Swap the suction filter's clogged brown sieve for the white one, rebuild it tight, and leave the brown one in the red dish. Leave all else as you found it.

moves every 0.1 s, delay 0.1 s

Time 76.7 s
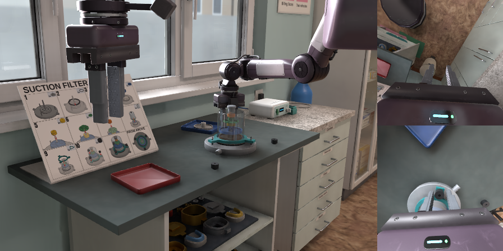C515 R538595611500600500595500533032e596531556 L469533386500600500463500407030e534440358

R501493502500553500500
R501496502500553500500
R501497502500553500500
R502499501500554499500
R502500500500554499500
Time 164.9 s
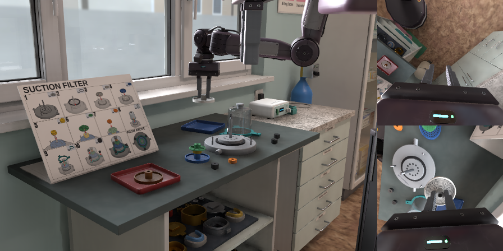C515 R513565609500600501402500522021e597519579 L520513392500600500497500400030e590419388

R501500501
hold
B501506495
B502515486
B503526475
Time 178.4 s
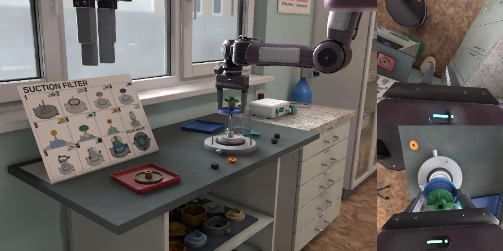C515 R538574590500600500418500557082e602520530 L467513383500600500463500407030e532420355

R502500501
hold
hold
hold
R502504500
R502509500
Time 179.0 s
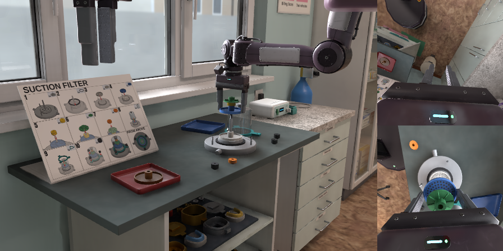C515 R538574590500600500418500557082e602520530 L467513383500600500463500407030e532420355

R502511500
R501511501
R501512501
R501511500
R502506500
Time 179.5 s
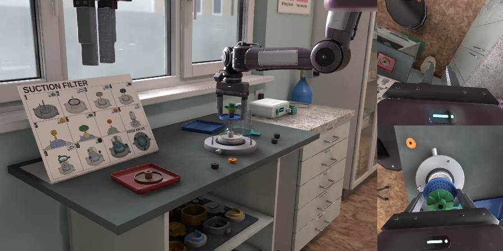C515 R538581590500600500418500557082e600520528 L467513383500600500463500407030e532420355

hold
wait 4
R501499502
hold
hold
R502508501
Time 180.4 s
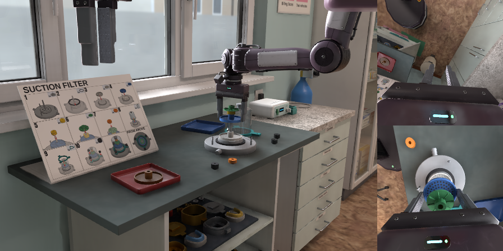C515 R538582590500600500418500557082e600519527 L467513383500600500463500407030e532420355

R502516501
R501520501
R501520501
R502516501
R502510501
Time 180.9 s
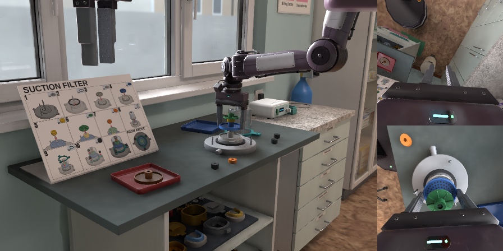C515 R538590590500600500418500557082e597519526 L467513383500600500463500407030e532419355

hold
hold
hold
R501500501499500500516
hold
R502500501500500500500
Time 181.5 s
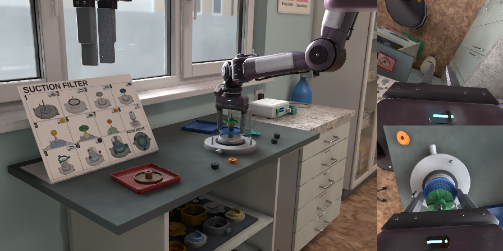C515 R538593590500600499418500557082e596519526 L467513383500600500463500407030e532419355

hold
hold
R501500500
R501493500
R501481500
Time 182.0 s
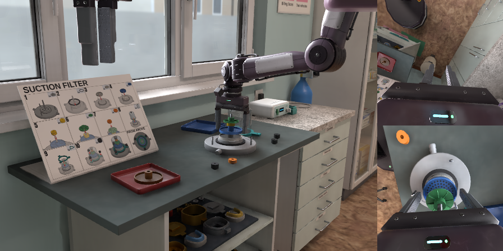C515 R538593591500600500418500557098e596519526 L467513383500600500463500407030e532419355

R501468500
R501459500
R501461500
R501471500500499500500
R501486495500494500500
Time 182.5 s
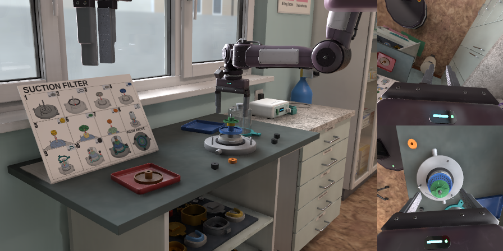C515 R538574590500600500417500556098e603520530 L467513383500600500463500407030e532420355

R500500486499485500500
R500512475499475500500
R500521466500467500500
R500526462500462500500
R499527460500459501500
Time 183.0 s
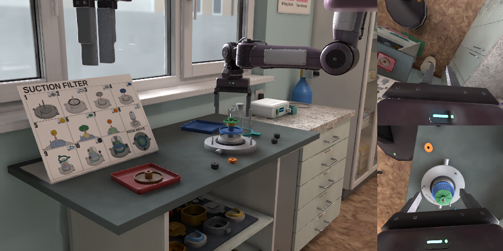C515 R537577580500600500403500523098e607520524 L467513383500600500463500407030e532419355

R499528460500459501500
R498528460500459500500 L502499501
R498526462499461500500
R499523467499466500500
R500518475500474501500
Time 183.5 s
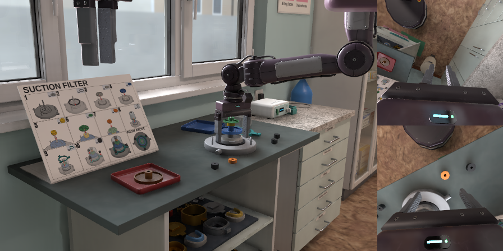C515 R536593557501600500415500447098e614520516 L467513383500600500463500407030e532419355

R501513486500483501500
R502508495500491500500
hold
R500500501
R500500500499500500500
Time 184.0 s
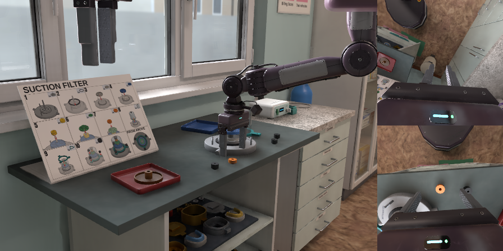C515 R535599550501600500435501424098e616520517 L467513383500600500463500407030e532419355

hold
hold
R502499501
hold
hold
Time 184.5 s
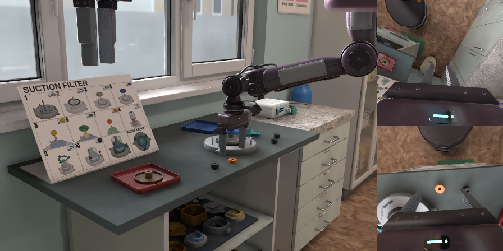C515 R535599550501600500435500424098e616520517 L467513383500600500463500407030e532419355

R501500501500500501460
R501500501500500501460
R501499500500500500460
R501499500500500500460
R501499501500500500464
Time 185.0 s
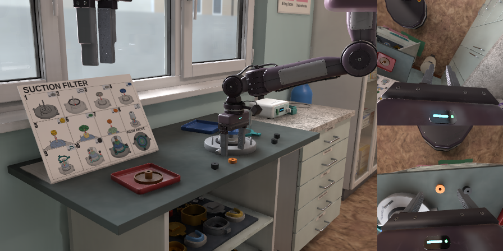C515 R535599550500600500435500424078e616520517 L467513383500600500463500407030e532419355

hold
hold
hold
R501500500
hold
R501505501
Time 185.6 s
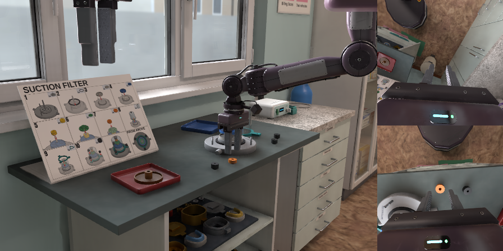C515 R535599550500600500435500424042e616520517 L467513383500600500463500407030e532419355

R502515501
R503519500
R502516500
R501510500
R501504500501500501500
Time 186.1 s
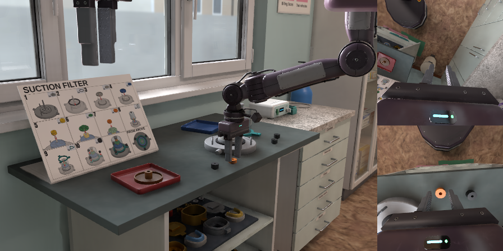C515 R536606550501600500435500424042e614520517 L467513383500600500463500407030e532419355

hold
hold
hold
hold
hold
R500500501
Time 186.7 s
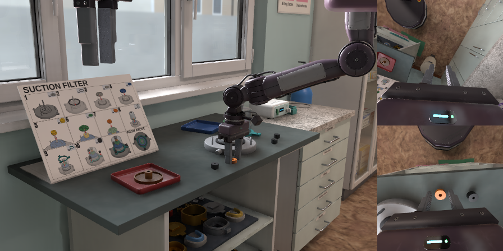C515 R536607550500600500435500424042e614520517 L467513383500600500463500407030e532419355

hold
hold
hold
R501500500499500500473
hold
R501499500500500500500
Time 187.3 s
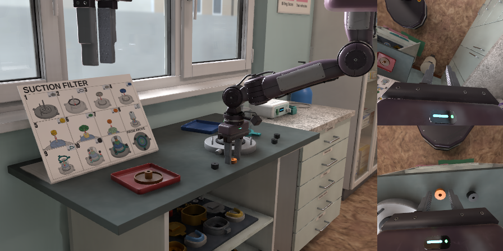C515 R535608550500600500435500424042e614520517 L467513383500600500463500407030e532419355

hold
hold
hold
hold
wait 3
R501488503500495500500
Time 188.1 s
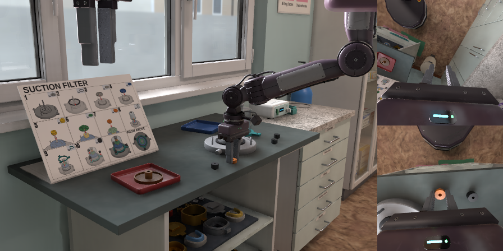C515 R535608550500600500435500424026e614520517 L467513383500600500463500407030e532419355

R501476506500488500500
R502472514500472500500
R502473521500455500500
R503475524499448500500
R502476525499446500500
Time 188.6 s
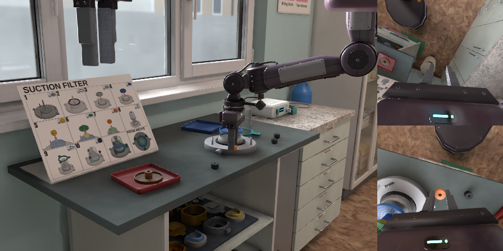C515 R536595557500600501483501402026e616520521 L467513383500600500463500407030e532419355

R502476526500445500500
R503477525500445500500
R502477525499445500500
R502477525500445500500
R503477525500445500500
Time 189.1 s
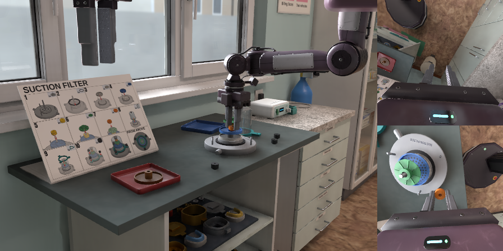C515 R537583569500600500571500429026e609520524 L467513383500600500463500407030e532419355

R503478525500446500500
R502479523500448500500
R502480522500450499500e469493502
R502481521500451500500e479494502
R503482520500451500500e487496505
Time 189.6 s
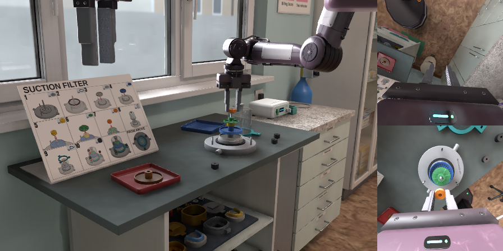C515 R538571583500600500597500524026e591518525 L467513383500600500463500407030e532420355

R503489517500456500500e495498508
R502499510500467500500e503501509
R501503505501480501500e506501507
R502502502501492501500e504500504
R501500500500498500500
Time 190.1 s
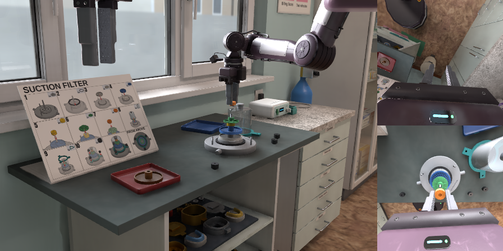C515 R538567590500600500559500581026e589517528 L467513383500600500463500407030e532420355

hold
hold
hold
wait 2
R502501501
R501510501
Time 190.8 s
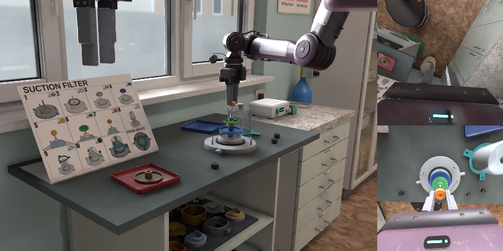C515 R538567590500600500558500582026e589517528 L467513383500600500463500407030e532420355

R501518501
R502518501
R502514501
R501511500
R501508500
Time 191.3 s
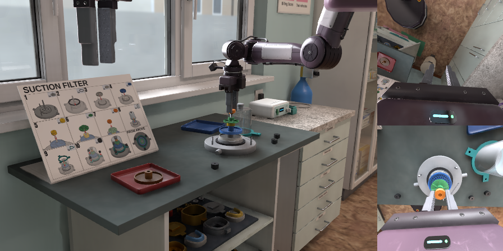C515 R538575590501600500558499582026e596518534 L467513383500600500463500407030e532420355

R502505501
hold
R502501500
hold
R502501500499504500500
R502501500499522500500
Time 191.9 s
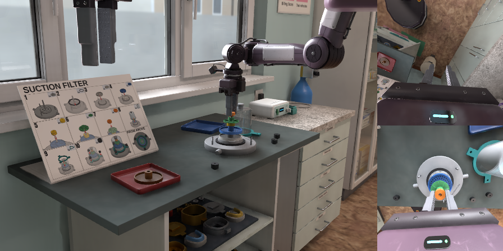C515 R538577590500600500558500581025e598518536 L467513383500600500463500407030e532420355

R502501500500541500500
R502501501500549500500
R502501501500551500500
R501501501500552499500
R501501501500551499500
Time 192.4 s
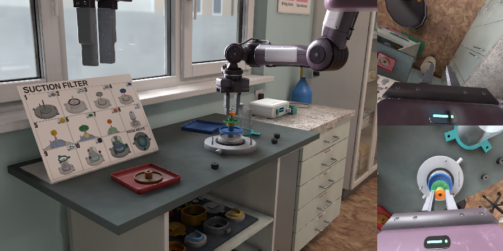C515 R538577590499600500599501514025e600519530 L467513383500600500463500407030e532419355

R502501501500551500500
R502501501500552500500
R501501501500552500500
R502501502500552500500
R502501502500551500500
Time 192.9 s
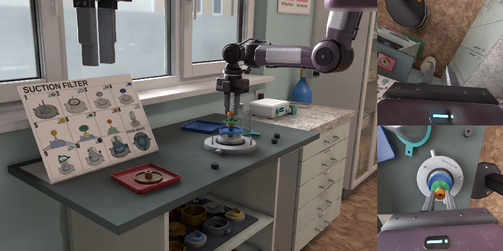C515 R538577590500600500566500425025e602520527 L467513383500600500463500407030e532419355

R502502502500551499500
R502502502500552499500
R502502502500552500500
R502502502500552500500
R502502502500552500500
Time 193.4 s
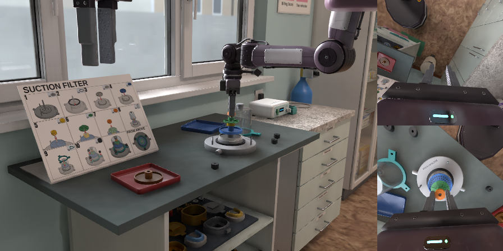C515 R538577590500600500484500401025e603520527 L467513383500600500463500407030e532419355

R502502502501551500500
R502502502501551500500
R502502502500552500500
R502502502500552500500
R502502502500552500500e489498506
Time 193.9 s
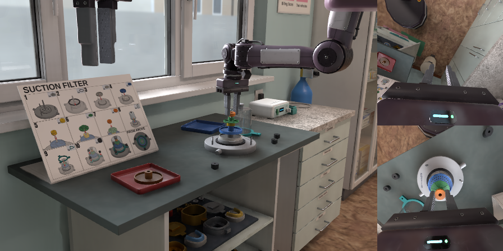C515 R538577590500600500409500459025e602520528 L467513383500600500463500407030e532419355

R503502502500552500500
R503502502500551499500
R503502502500551499500
R503502502501552500500
R503502501501552499500
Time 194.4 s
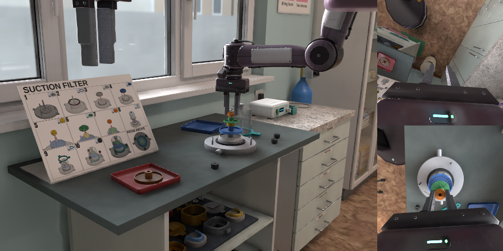C515 R538577590500600499421500561025e595518531 L467513383500600500463500407030e532419355

R503502501500552499500e492498502
R503502501500552499500e498499500
R503502501500551500500e499500498
R503502501500551500500e498500499
R502502501500552499500e497499500
